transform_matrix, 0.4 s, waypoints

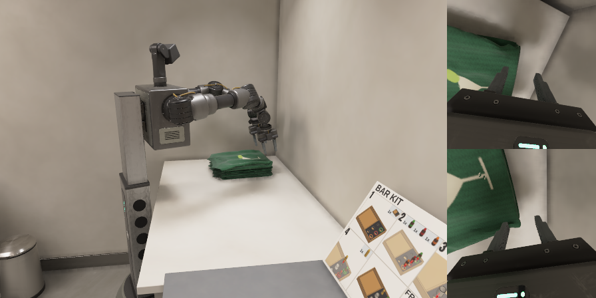R 671 -35 948, 22 -5 -97, 94 -25 22, 54. L 722 157 946, 20 -5 -98, 94 -25 21, 54. Base. Camera -323 -1536 1470, 40 87 -27, 91 -42 -2
right matrix: 0.255 0.942 0.217 0.671 0.967 -0.250 -0.054 -0.035 0.003 0.223 -0.975 0.948; gripper: 0.054
left matrix: 0.260 0.944 0.205 0.722 0.966 -0.254 -0.055 0.157 0.000 0.212 -0.977 0.946; gripper: 0.054
base: 0.000 0.000 0.000

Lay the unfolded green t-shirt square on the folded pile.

right matrix: 0.248 0.957 0.153 0.648 0.968 -0.250 -0.009 -0.034 0.030 0.151 -0.988 0.983; gripper: 0.064
left matrix: 0.259 0.960 0.105 0.697 0.966 -0.258 -0.030 0.158 -0.001 0.109 -0.994 0.981; gripper: 0.064
